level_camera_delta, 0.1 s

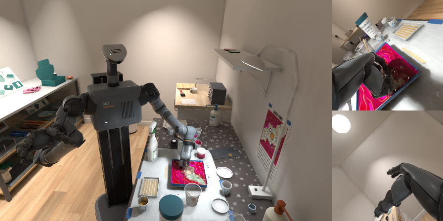R -326 330 462, 73 -7 -68, -67 -26 -69, 96, tips 17 -13 122, 29 106 123, 6 107 125, -18 107 121. L 130 842 987, 1 100 2, 18 -2 98, 1, tips 17 -32 108, 25 -55 109, 6 -44 69, -13 -41 61. Base. Camera 881, 1 42 91, 100 -2 0

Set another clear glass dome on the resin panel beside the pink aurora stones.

R500500500 L501500499500500500499t501497499i500502499m500500500r500500500 B500500500
